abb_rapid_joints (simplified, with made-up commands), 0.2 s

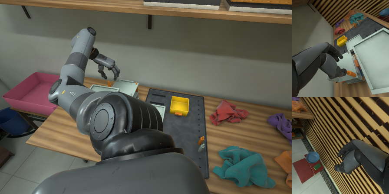R joints -29 54 46 118 76 -79 -9, 380 -562 336, 0 3 -100, 100 6 0, 28, tips 17 24 124, 25 69 125, 6 68 125, -13 41 67. L joints -49 48 78 62 97 -98 -86, -27 752 259, 4 2 -100, -98 20 -4, 37, tips 17 -20 123, 26 -74 125, 6 -74 124, -13 -41 65. Torso joints 752. Base. Head 80 45. Camera 63 80 749, 12 69 -71, 99 -17 0
T_ROB_R: MoveAbsJ [-28.5,54.0,46.4,118.1,75.9,-79.1,-8.9], v10, fine, tool0;
T_ROB_R: g_MoveTo 27.6;
T_ROB_R: Set_thumb [17.2,24.4,123.8];
T_ROB_R: Set_index [25.5,68.7,124.6];
T_ROB_R: Set_middle [5.6,68.3,124.5];
T_ROB_R: Set_ring [-13.1,40.6,66.8];
T_ROB_L: MoveAbsJ [-49.2,48.2,77.5,62.0,97.4,-98.3,-86.1], v10, fine, tool0;
T_ROB_L: g_MoveTo 37.5;
T_ROB_L: Set_thumb [16.8,-19.8,123.1];
T_ROB_L: Set_index [26.0,-74.0,124.6];
T_ROB_L: Set_middle [5.6,-73.6,124.5];
T_ROB_L: Set_ring [-13.2,-40.8,64.7];
Set_torso [751.9];
Set_base [0.0,0.0,0.0];
Set_head [80.3,45.2];

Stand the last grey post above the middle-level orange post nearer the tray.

T_ROB_R: MoveAbsJ [-28.5,54.0,46.4,118.1,75.9,-79.1,-8.8], v10, fine, tool0;
T_ROB_R: g_MoveTo 27.5;
T_ROB_R: Set_thumb [17.3,23.9,123.0];
T_ROB_R: Set_index [25.2,68.7,124.5];
T_ROB_R: Set_ring [-13.3,40.5,66.1];
T_ROB_L: MoveAbsJ [-48.9,44.1,75.8,73.7,98.3,-97.2,-80.5], v300, fine, tool0;
T_ROB_L: g_MoveTo 37.8;
T_ROB_L: Set_thumb [16.9,-19.5,123.2];
T_ROB_L: Set_index [26.1,-74.6,124.6];
T_ROB_L: Set_middle [5.6,-74.1,124.5];
T_ROB_L: Set_ring [-13.3,-40.2,66.5];
